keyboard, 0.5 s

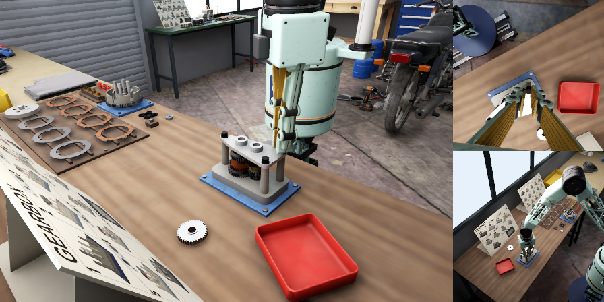R 104 297 548, 0 100 0, 19 0 -98, 12. Base. Camera 1245, -2 50 86, 100 3 0

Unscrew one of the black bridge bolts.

> q43 x12
